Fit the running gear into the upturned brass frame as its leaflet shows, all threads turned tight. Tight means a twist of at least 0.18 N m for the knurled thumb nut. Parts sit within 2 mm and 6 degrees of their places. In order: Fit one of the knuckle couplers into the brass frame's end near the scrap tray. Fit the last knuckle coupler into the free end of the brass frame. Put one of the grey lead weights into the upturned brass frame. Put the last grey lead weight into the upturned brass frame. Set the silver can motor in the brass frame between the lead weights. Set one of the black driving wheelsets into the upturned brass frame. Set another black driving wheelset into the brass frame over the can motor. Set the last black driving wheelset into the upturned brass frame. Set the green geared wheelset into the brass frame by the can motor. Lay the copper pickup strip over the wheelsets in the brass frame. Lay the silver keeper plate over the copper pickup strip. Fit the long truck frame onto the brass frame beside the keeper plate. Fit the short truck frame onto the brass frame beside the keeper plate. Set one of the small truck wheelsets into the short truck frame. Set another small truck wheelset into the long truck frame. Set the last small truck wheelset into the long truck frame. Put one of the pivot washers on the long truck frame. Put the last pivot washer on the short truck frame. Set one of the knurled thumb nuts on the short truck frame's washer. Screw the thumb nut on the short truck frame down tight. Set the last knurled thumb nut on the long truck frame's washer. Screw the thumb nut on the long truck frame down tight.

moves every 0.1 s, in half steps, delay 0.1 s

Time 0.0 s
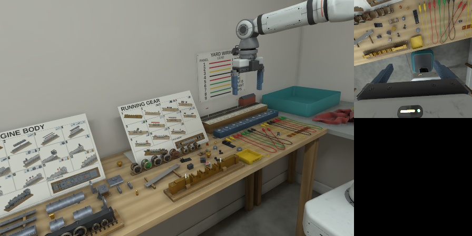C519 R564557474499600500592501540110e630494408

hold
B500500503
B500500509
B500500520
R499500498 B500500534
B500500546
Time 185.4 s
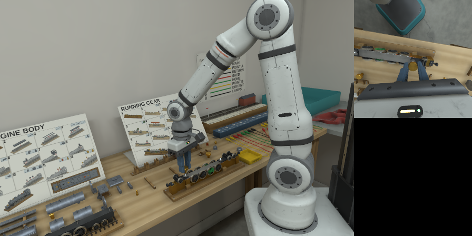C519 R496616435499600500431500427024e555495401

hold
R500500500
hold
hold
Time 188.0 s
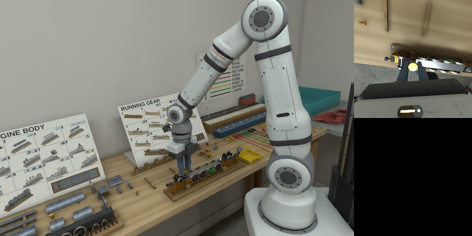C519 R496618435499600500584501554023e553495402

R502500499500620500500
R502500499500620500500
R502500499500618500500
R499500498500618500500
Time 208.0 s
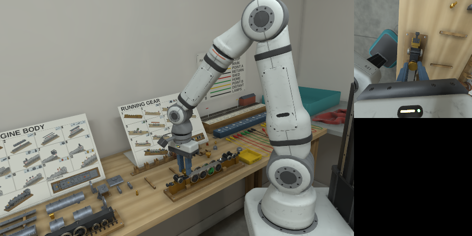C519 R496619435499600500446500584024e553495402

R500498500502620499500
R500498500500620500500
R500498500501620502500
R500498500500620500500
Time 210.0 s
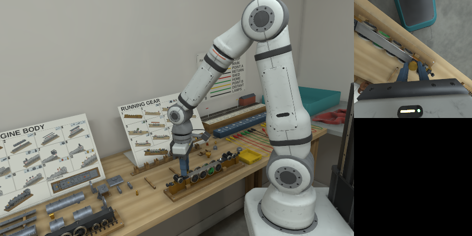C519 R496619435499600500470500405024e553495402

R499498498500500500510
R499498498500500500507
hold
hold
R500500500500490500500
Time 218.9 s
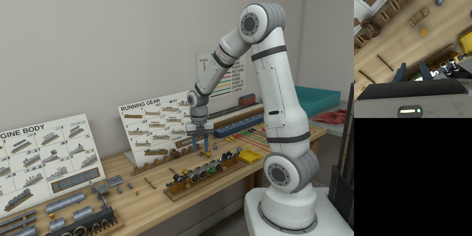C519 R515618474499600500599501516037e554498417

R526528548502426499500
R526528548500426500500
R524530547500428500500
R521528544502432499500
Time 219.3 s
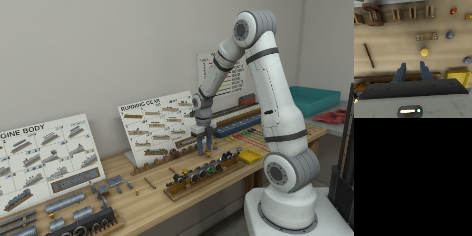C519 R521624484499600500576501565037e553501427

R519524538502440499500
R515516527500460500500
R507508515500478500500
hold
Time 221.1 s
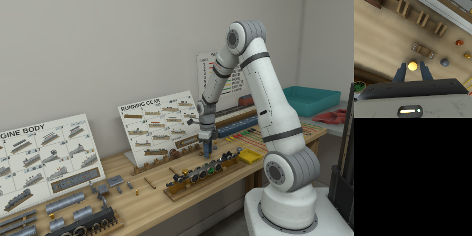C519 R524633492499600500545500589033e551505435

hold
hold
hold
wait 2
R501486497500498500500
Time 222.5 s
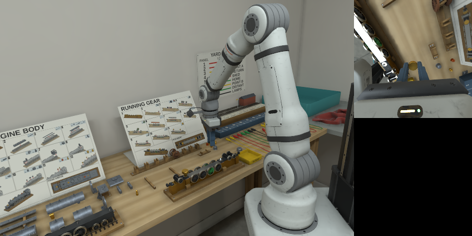C519 R528614480499600501463499593024e560496415

R510498455500408500500
R512500454500408500500
R513500456499406498500
R511500456499406498500
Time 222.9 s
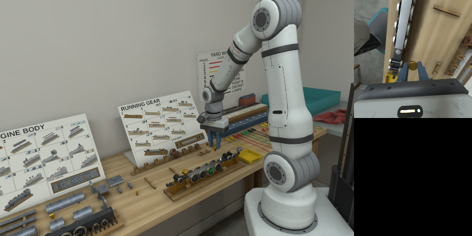C519 R530614470500600501412499547024e563494407

R510500455498408501500
R511500456498414501500
R511500463500426500500
R507502477500448500500
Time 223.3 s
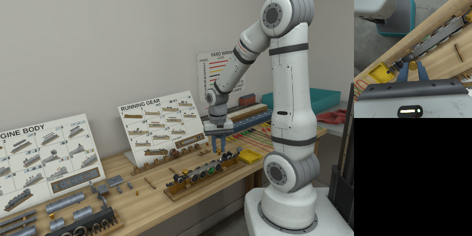C519 R533614461500600501401500485024e566493400

R502502487500472500500
R501502496500488500500
hold
hold
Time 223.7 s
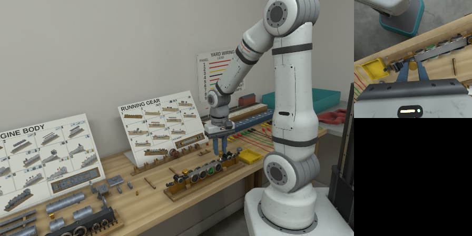C519 R533615459499600501404500472024e567493399

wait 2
R500504500
R500508500
R500508500
R500506500
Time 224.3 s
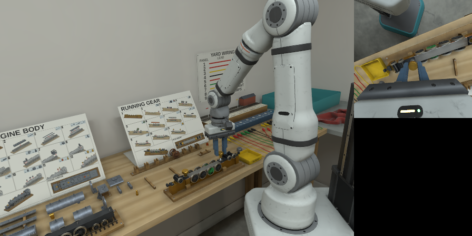C519 R533616459500600501404500472024e566493400

hold
hold
hold
R500502500
R500506500
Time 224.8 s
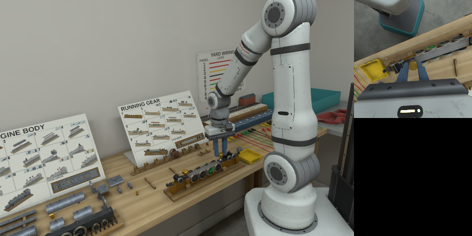C519 R533617459499600501404500472024e566493401

R500506500
R500504500500508500500
R500502500500550500500
R500500500500596500500
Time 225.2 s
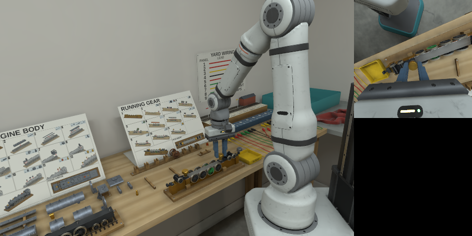C519 R533618459499600501401500488024e566493401

R500500500500616500500
R500500500500618500500
R500500500500620500500
R500500500500620500500
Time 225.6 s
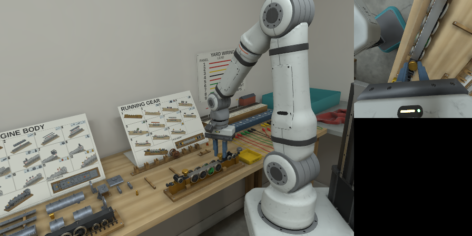C519 R533618459500600501427499569024e566493402

R500500500500620500500
R500500500500620500500
R500500500500620500500
R500500500500620500500
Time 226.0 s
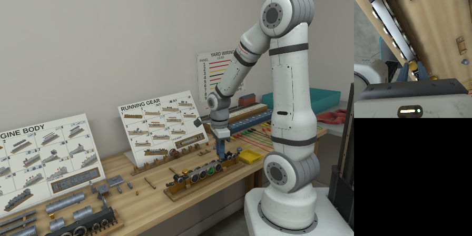C519 R533618459500600500508500600024e565493402

R500500500500618500500
R500500500500618500500
R500500500500620500500
R500500500500620500500
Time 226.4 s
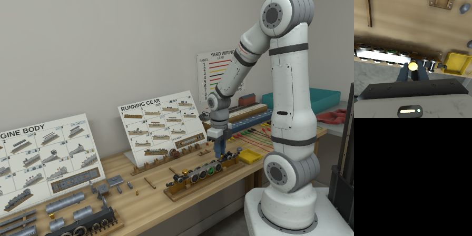C519 R533618459499600500583500556024e565493402

R500500500500620500500
R500500500500620500500
R500500500500620500500
R500500500500620500500
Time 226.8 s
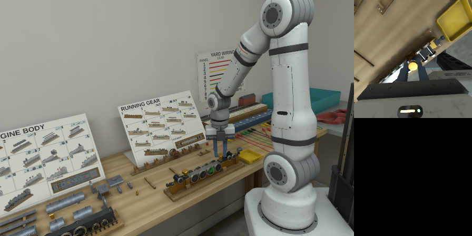C519 R533618459499600500596501471024e565493402

R500500500500620500500
R500500500500620500500
R500500500500620500500
R500500500500620500500
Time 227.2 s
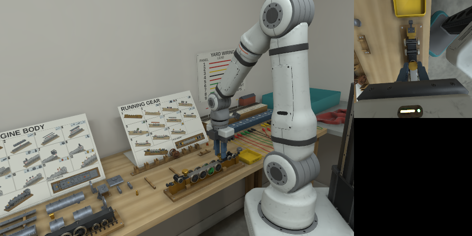C519 R533618459499600501536501407024e566493402

R500500500500620500500
R500500500500620500500
R500500500500620500500
R500500500500612500500
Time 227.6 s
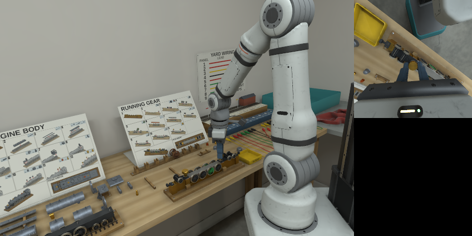C519 R533618459499600501450500413024e566493402

R500500500500570500500
hold
R500500500500504500500
hold
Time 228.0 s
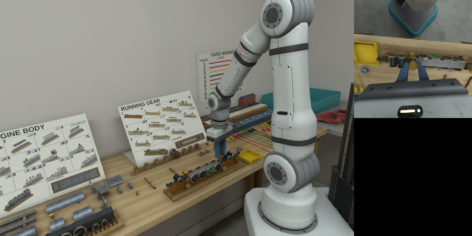C519 R533618459499600501426500433024e566493402

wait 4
R500502500
hold
hold
R500502500500500500510
R500502500500500500507
hold
hold
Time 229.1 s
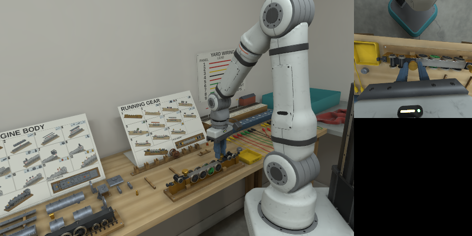C519 R533618459499600501426500433032e565494402

R500500500500474500500
R500500500500426500500
R500500500500392500500
R500498500500382500500
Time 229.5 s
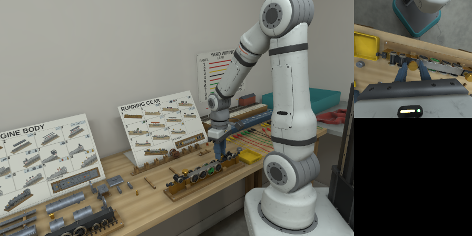C519 R533618459499600501454500411031e565493402

R500498500500380500500
R500500500500380500500
R500500500500380500500
R500500500500380500500
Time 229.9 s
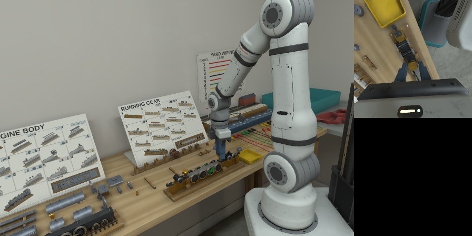C519 R533618459499600501541501409031e565493402

R500500500500380500500
R500500500499380498500
R500500500499380498500
R500500500500382500500
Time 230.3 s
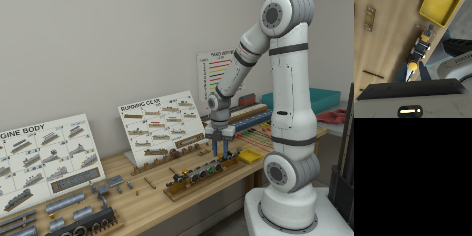C519 R533618459500600501597500475031e565494402

R501498502500382500500
R501498502500380500500
R500500500500380500500
R500500500500380500500
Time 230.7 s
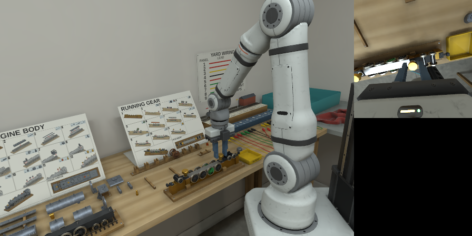C519 R533618459499600501580500560031e565493402

R500500500500380500500
R498500501500380500500
R498500501500380500500
R500500500500380500500
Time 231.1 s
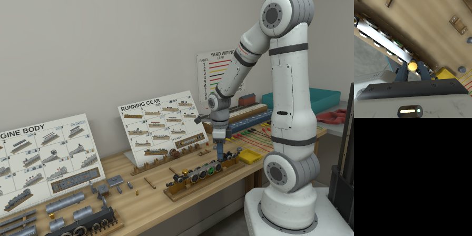C519 R533618459499600501503499600031e565494402

R500500500500380500500
R500500500500380500500
R500500500500382500500
R500498500500382500500
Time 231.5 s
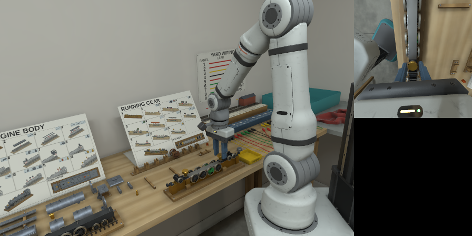C519 R533618459499600500424499565031e565494402

R500498500500380500500
R499500498500380500500
R499500498500406500469
R500500500500454500500
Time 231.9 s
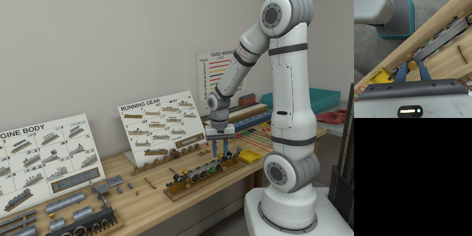C519 R533618459500600500401500484031e565494402

hold
hold
R498500501501528502500
R498500501501576502500
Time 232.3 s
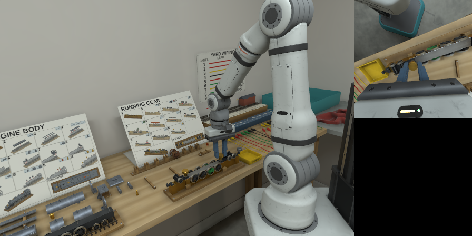C519 R533618459500600500403500474024e565494402

R498500501500608500500
R498500501500618500500
R499500503500620500500
R499500503500620500500
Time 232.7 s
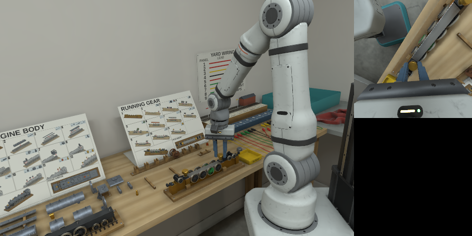C519 R533618459499600500414499550024e565494402

R501500502500620500500
R501500502500620500500
R501500502500620500500
R501500502500620500500
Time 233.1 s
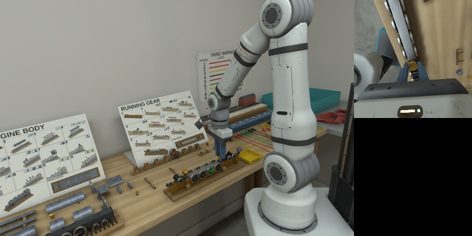C519 R533618459499600500486500599024e565494402

R501500502500620500500
R500500500499620498500
R500500500499620498500
R502500499500620500500
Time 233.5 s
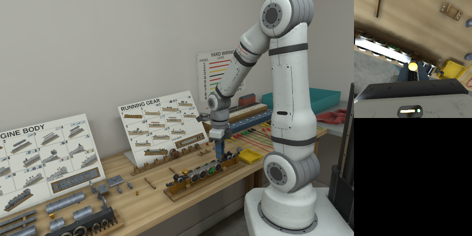C519 R533618459500600500568500573024e565494402

R502500499500620500500
R500498500500620500500
R500498500500620500500
R500498500500620500500
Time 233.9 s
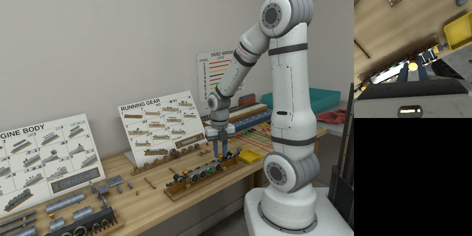C519 R533618459499600500600501492024e565494402

R499498498500620500500
R499498498500620500500
R499498498500620500500
R499498498500620500500
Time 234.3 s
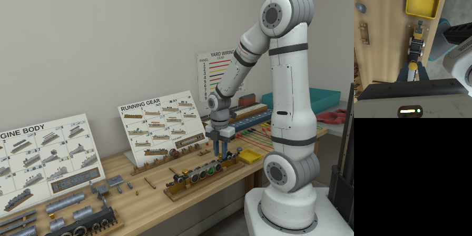C519 R533618459499600500556501417024e565494402

R499498498500620500500
R497498499500618500500
R497498499500618500500
R498498501500620500500
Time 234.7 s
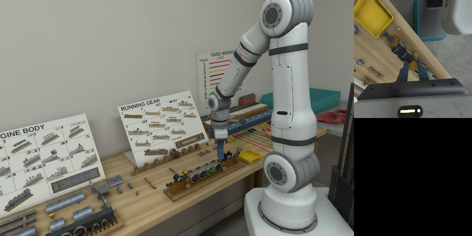C519 R533618459499600501471500404024e565494402

R498498501500594500500
R498498501500546500500
hold
hold
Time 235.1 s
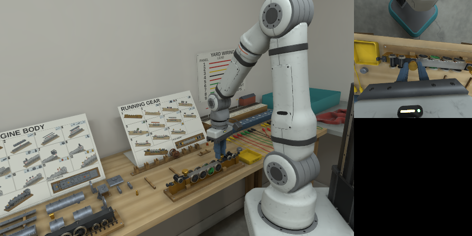C519 R533618459499600501425500433024e565494402

R498498501500500500510
R498498501500500500507
hold
hold
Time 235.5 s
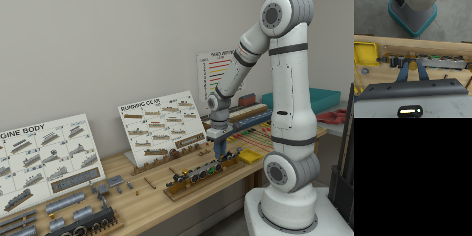C519 R533618459499600501425500434031e565493402

R500500500500490500500
R500500500500448500500
R500500500500406500500
R502500499500386500500
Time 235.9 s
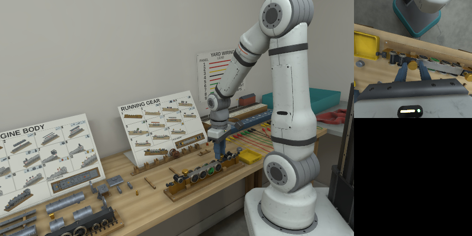C519 R533618459499600501454500411031e565494402

R502500499500380500500
R500500500500380500500
R500500500500380500500
R500500500500380500500
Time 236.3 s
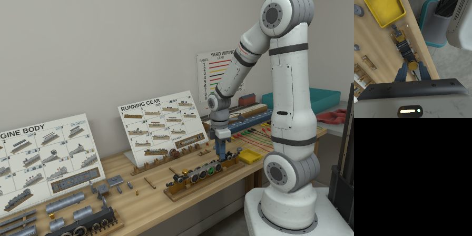C519 R533618459499600501541501409031e565493402

R500500500500380500500
R500500500500380500500
R500500500499380498500
R500500500499380498500
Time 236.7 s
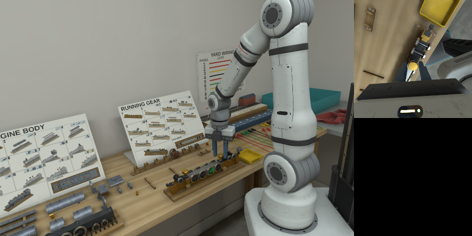C519 R533618459500600501597501475031e565493402

R500500500500380500500
R500500500500382500500
R500500500500382500500
R501500502500380500500
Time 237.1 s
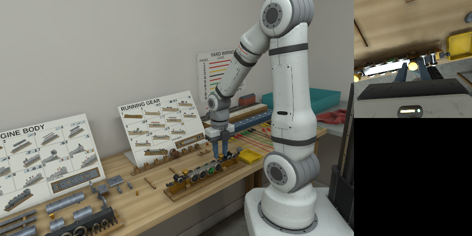C519 R533618459499600501580500560031e565494402

R501500502500380500500
R500500500500380500500
R500500500500380500500
R500500500500380500500
